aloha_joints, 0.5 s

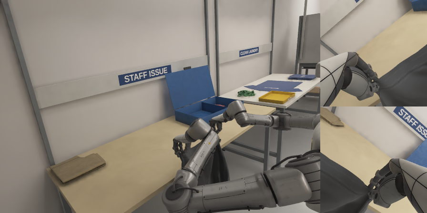R joints 55 45 -46 122 33 -95 69, 665 -147 982, 14 0 -99, 99 -1 14, 0, tips 18 48 131, 25 62 135, 6 60 134, -11 57 131. L joints 57 46 -49 122 34 -93 70, 666 143 982, 14 0 -99, -99 1 -14, 0, tips 18 -49 132, 25 -61 136, 6 -59 135, -11 -55 132. Torso joints 658. Base. Camera -19 831 1549, 74 -61 -29, -66 -74 -11
[0.994, 0.811, -0.857, 2.124, 0.593, -1.629, 1.228, 0.00, 0.018, -0.049, 0.132, 0.025, -0.061, 0.136, 0.006, -0.059, 0.135, -0.011, -0.055, 0.132, 0.963, 0.785, -0.811, 2.124, 0.571, -1.665, 1.205, 0.00, 0.018, 0.048, 0.131, 0.025, 0.062, 0.135, 0.006, 0.060, 0.134, -0.011, 0.057, 0.131, 0.658, 0.000, 0.000, 0.000]

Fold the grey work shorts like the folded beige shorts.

[0.994, 0.809, -0.857, 2.118, 0.593, -1.627, 1.226, 0.00, 0.020, -0.069, 0.122, 0.022, -0.044, 0.128, 0.006, -0.052, 0.132, -0.011, -0.055, 0.132, 0.963, 0.784, -0.812, 2.118, 0.572, -1.661, 1.203, 0.00, 0.019, 0.067, 0.122, 0.022, 0.046, 0.129, 0.006, 0.054, 0.132, -0.011, 0.057, 0.131, 0.658, 0.006, 0.000, 0.000]
